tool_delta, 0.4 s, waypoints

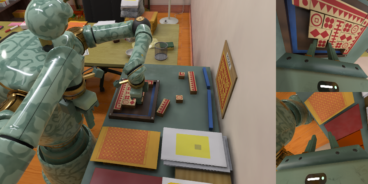R -189 470 393, 0 100 -1, 87 0 -49, 39. L -32 667 686, 5 97 25, 16 -25 95, 35. Base. Camera 1511, -4 68 74, 100 6 0

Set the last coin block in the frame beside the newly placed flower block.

R500500500 L500503501500500500500 B500500500
